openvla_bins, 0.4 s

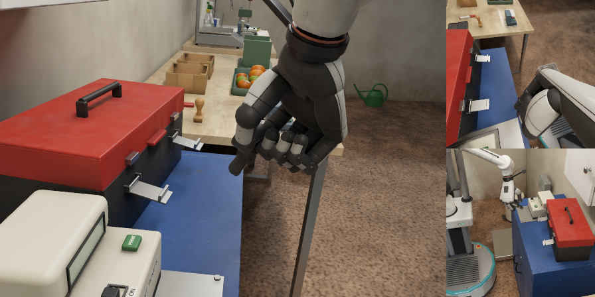R 25 24 534, -57 77 27, 56 12 82, 0, tips 30 62 114, 25 65 176, 9 62 106, -14 57 94, -31 55 85. Camera 396, 7 -92 -39

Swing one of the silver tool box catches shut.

110 158 157 109 155 175 0 128 128 128 128 128 128 128 128 128 128 128 128 128 128 128
